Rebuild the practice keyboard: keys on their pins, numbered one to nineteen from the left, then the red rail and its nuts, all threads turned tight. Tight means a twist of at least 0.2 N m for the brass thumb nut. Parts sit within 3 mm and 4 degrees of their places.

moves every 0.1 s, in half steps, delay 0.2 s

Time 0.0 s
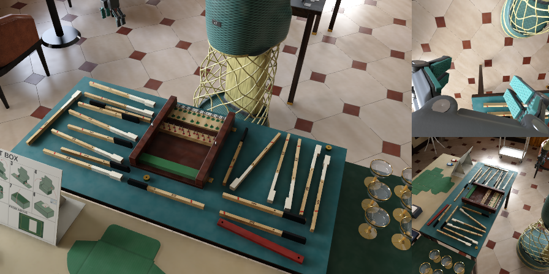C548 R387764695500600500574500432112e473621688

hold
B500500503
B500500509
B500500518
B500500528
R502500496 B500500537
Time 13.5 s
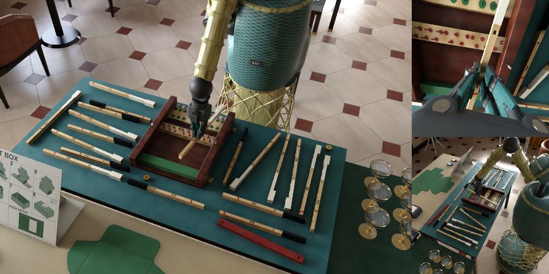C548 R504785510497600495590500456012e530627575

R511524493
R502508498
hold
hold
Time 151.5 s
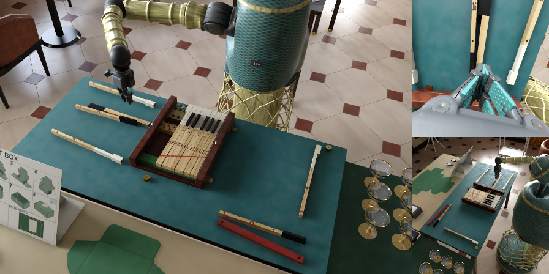C548 R423782562499600499562501578000e395731678

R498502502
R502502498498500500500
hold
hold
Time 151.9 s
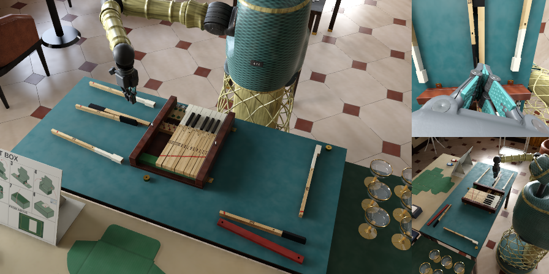C548 R424780561500600499567501575000e395729677

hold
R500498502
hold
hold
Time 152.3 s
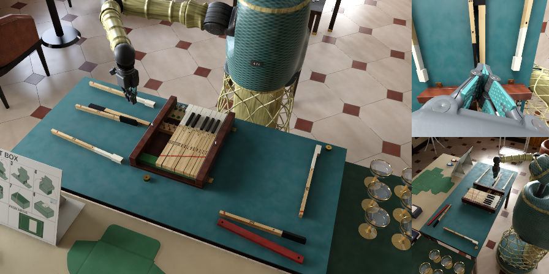C548 R425780560499600499566502575000e395729677

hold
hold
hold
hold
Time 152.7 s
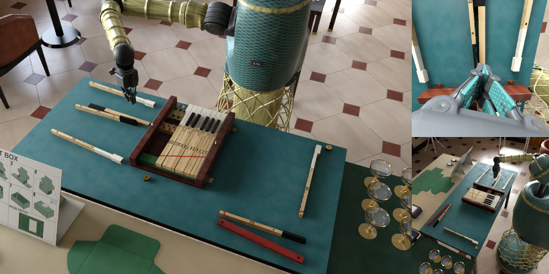C548 R424780561500600499567501575000e395730677

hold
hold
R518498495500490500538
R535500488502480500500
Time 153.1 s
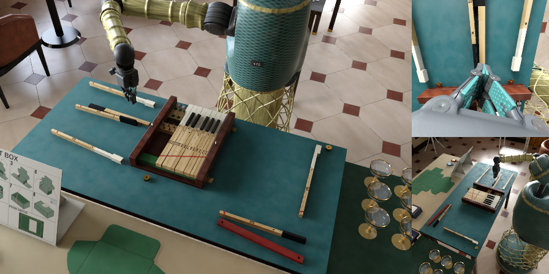C548 R424780561499600499567501575000e395730677

R551510481502470500500
R562524478502462500500
R551550483502468498500
R531574490500482498500
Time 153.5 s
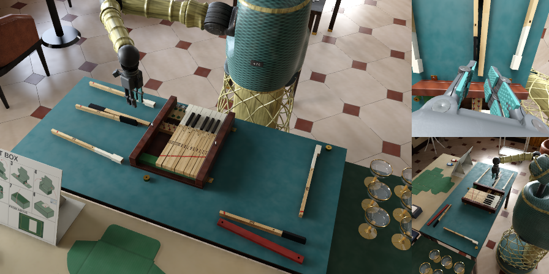C548 R431781558499600499556501583037e394724673

R514580495500490498500
R506572498
R504554498
R502540500
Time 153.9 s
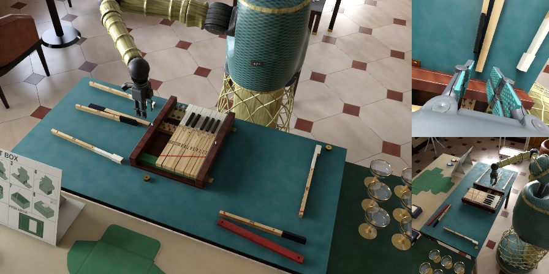C548 R439795556500600501541499591038e394717665

R502532502
R502534502
R500532500
R500528498498500500462
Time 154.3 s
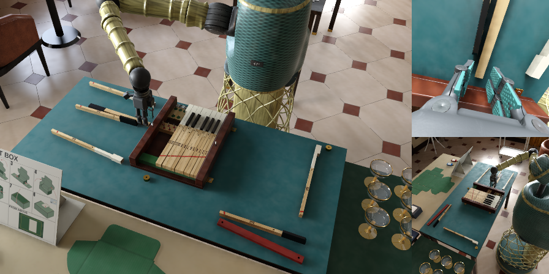C548 R439805556500600501541499591038e393717662

R500516500
R502504500
hold
hold
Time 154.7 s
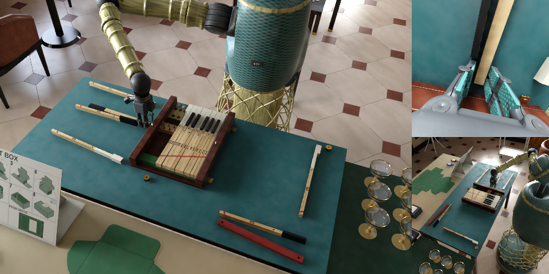C548 R439811556500600500541500591019e393717661

hold
R500482500
R500466500
R502454500
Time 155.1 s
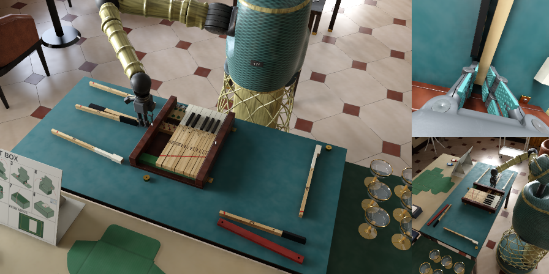C548 R439810556500600500541500591019e393718661

R502450500
R502438500
R502428500e501502514
R502422500
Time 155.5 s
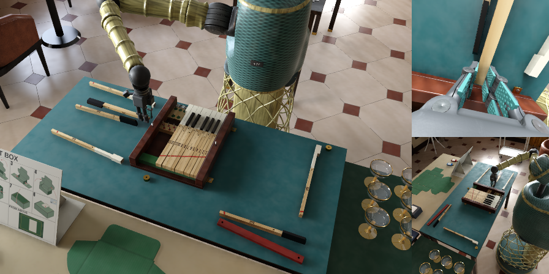C548 R439801556501600500541500591019e394718664

R500424496500502502500
R500434476494510506500
R499448454485518511500
R498472438479526515500
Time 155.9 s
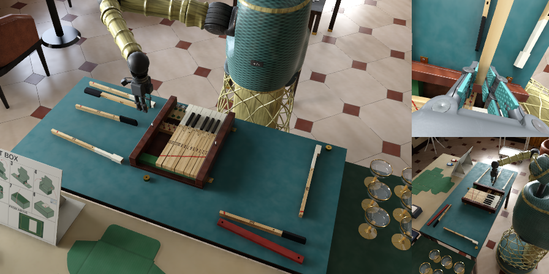C548 R439785555500600498542502591020e394718667

R497492432477530516500
R497502432475530518500
R497504432475528520500
R497504430476528522500e507456432
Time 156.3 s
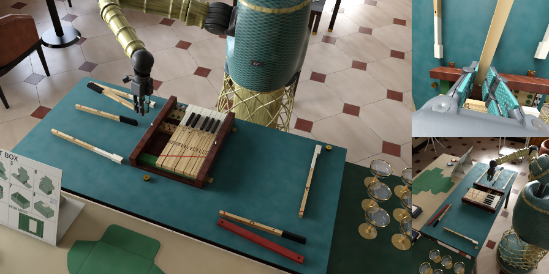C548 R438780540486598483560522577020e395706656

R497504430478530523500
R497504432478530523500
R497502434480528525500
R497502434482528525500
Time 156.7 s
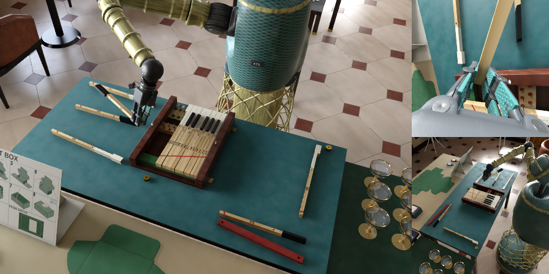C548 R437781525466590473570543557020e398695639

R497504434484528525500e534460388
R498504436486528525500e536472386
R498502438488528527500e542476385
R496502440488526527500
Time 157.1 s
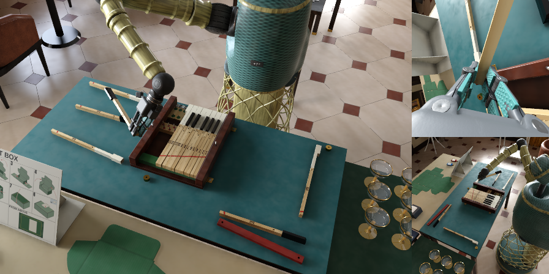C548 R436782511445579473571561536020e405686615

R498500440490526527500
R498500440492526526500
R500502440494526526500e558500392
R500502444496524526500e557510398
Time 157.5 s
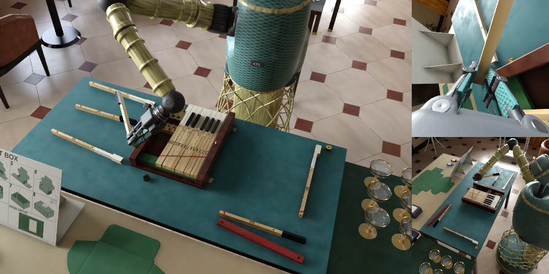C548 R435782497427565481563576517019e417682591

R498502446496524526500e561514402
R498502446496524526500
R500502446498524526500e579506405
R500502448500524524500e591498406
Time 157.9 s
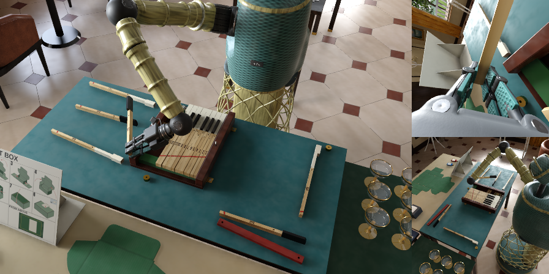C548 R435783485414550495550587503019e430685570

R500500448502522524500e596500410
R499500450502522522500e598508417
R499502454503520520500e595514424
R502514466503514516500e580516439
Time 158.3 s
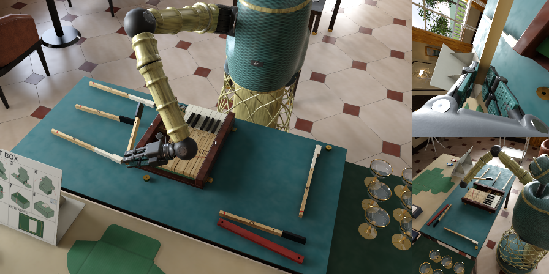C548 R434784474407534511534594496019e451686551

R501524482501506510500e563510456
R498528494e546504471
R500530500e525508484
R502530500e509516489
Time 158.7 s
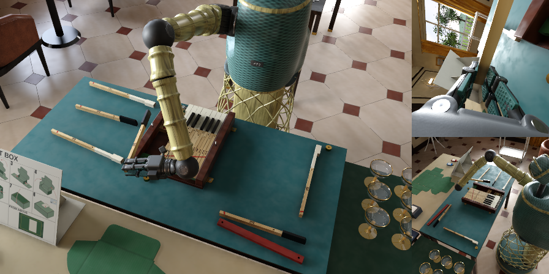C548 R434788469405526518525597495019e465688540

R500530500e501520492
R500530500e501522492
R502528500
R502516500
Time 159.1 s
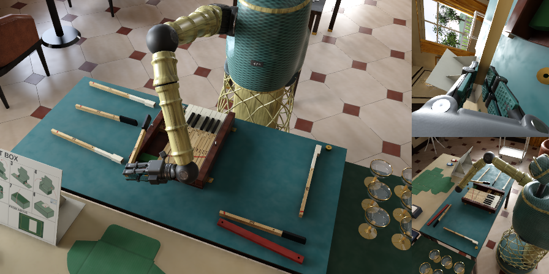C548 R434795469405526518526597495019e467693538

R500504500
hold
hold
hold
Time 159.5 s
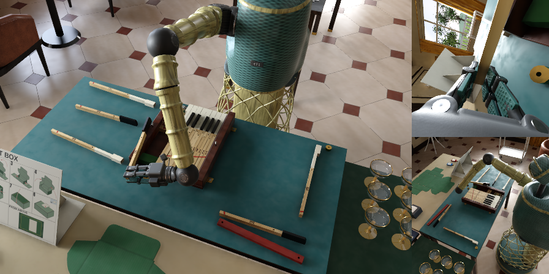C548 R434798469405526518526597495019e467694538

hold
R500500500
R500502500
hold
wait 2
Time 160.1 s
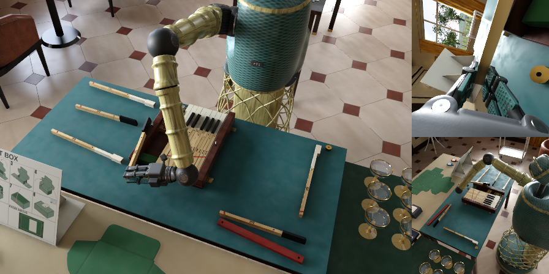C548 R434798469405526518526597495019e467694538

R502498500500500500526
hold
hold
hold
hold
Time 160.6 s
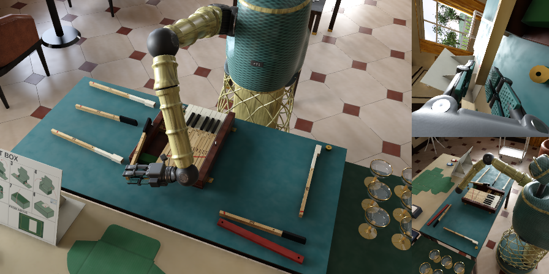C548 R434798469405526518526597495046e467694538

hold
R508498499
R520494497
R530486494
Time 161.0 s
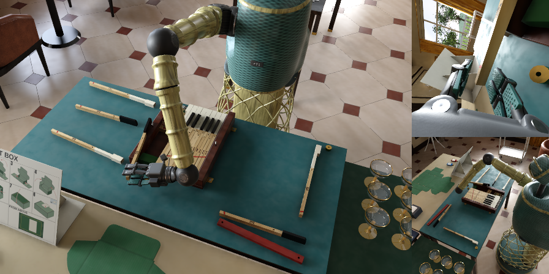C548 R435798469405526518526597495046e468694537

R534474494
R526456496e534460498
R512436499e532442508
R503432510499502490500
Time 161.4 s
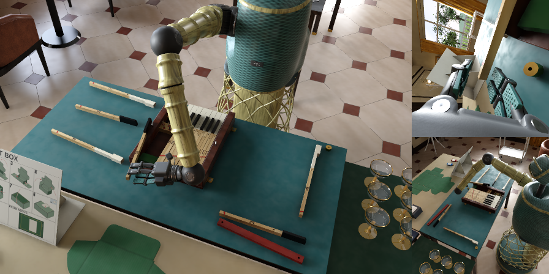C548 R441794468405526518526597495046e470692537

R496448524496502476500
R492468536492500463500
R491484541491500457500e412452578
R493492544491500455500e404466584
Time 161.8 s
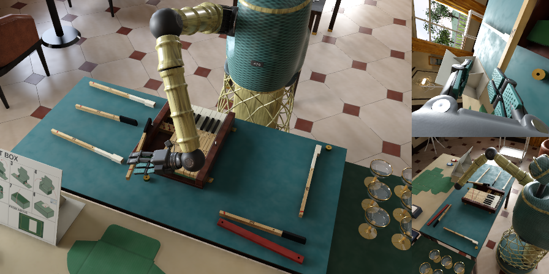C548 R441781471409537517537593493046e470678543

R493498544491500453500e404476586
R495498542491500453500e404484590
R497496542491500453500e407494592
R497496542491500453500e409502596
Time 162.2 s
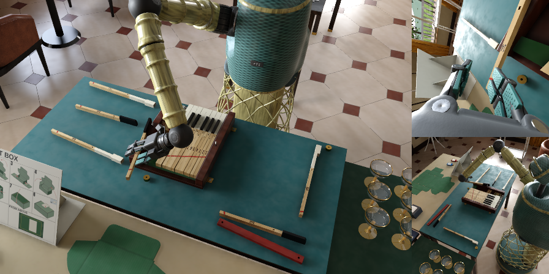C548 R440780480426566513565575488046e451670560

R495496542491500453500e409514598
R493496544491500453500e411522602
R495496544493500453500e417532601
R497494542493500453500e421540599
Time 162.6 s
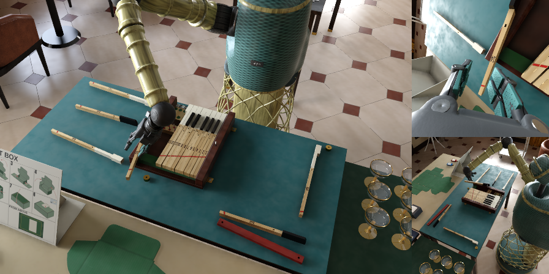C548 R439778489453588508586548484046e431669580

R497494542491500451500e425548599
R495502540491500455500e436552590
R496516536495500462500e449552573
R498530522496500474480e465548542
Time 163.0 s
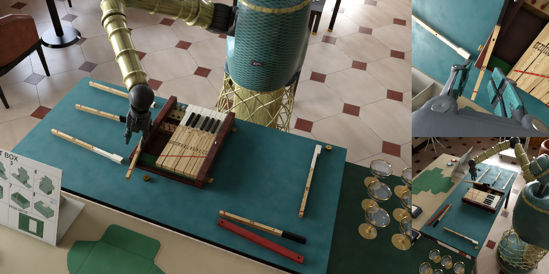C548 R438777499489599501598511483046e411680606

R501542508e483532513
R502536502e494518496
R502518500
hold
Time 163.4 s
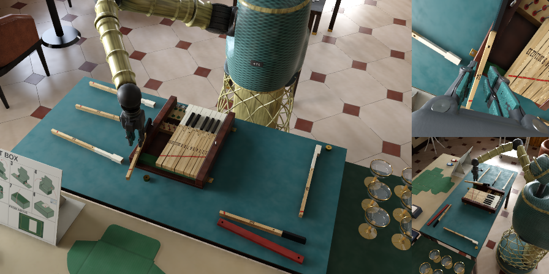C548 R438784502500600500599500483026e407686611

hold
hold
hold
hold
R501516488500502500500
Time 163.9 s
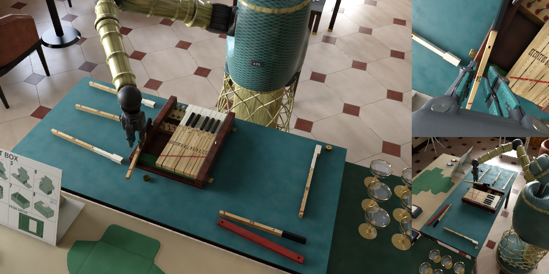C548 R438785502500600500598500483026e406687611

R502534478
R501542480502502500500
R501536490
R500520498
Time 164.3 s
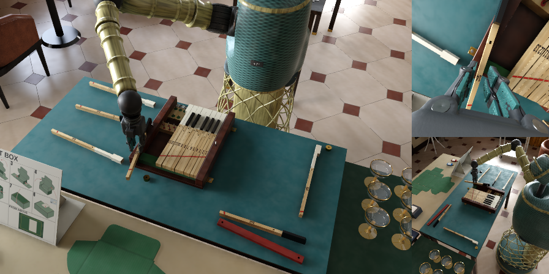C548 R438790499500600500598500482026e407688607

hold
R502500500
R502498500500500500474
hold
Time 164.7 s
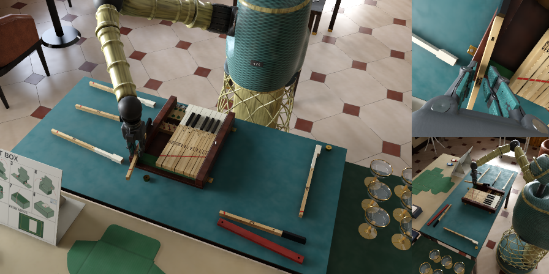C548 R438794498500600501598500481026e408689604

hold
R502500500
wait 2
R502476500e497498510
R504450502e499486518
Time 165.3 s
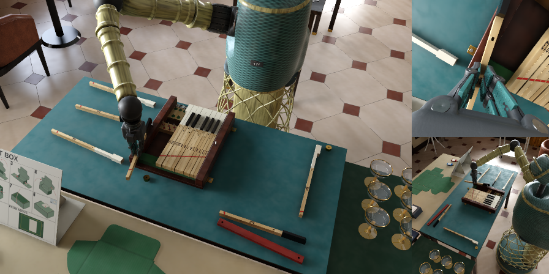C548 R438794498501600501598500481012e408689604

R519434515498504500500e500476526
R540436529498508500500e500472532
R565460547498512502500e500474534
R586486560498514502500e500480530
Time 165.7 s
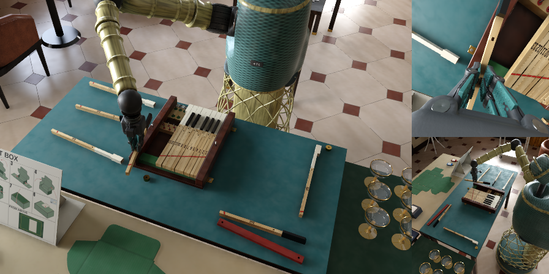C548 R439785499501600500598499480012e408686608

R594500565496516502500e500482526
R592502564496516500500e500482522
R573516553498512500500e501492508
R550534535498508500500
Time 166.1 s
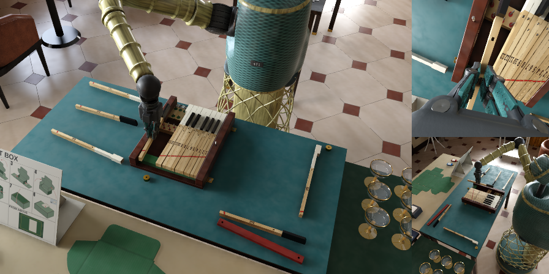C548 R456780511499600496595500470012e407681615

R527546516
R510546507
R502530502
R500508500500502500500
